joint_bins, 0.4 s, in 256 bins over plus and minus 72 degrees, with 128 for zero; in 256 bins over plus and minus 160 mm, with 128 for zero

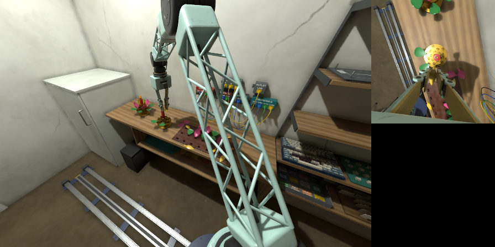R joints -3 40 78 0 62 -14, 917 51 207, 0 0 -100, 30 -95 0, 24. Torso joints 18. Base. Head -20 37. Camera 62 181 682, 75 -27 -60, -34 -94 0

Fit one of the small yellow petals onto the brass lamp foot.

125 133 117 128 134 76 31 128 128 128 128 128 128
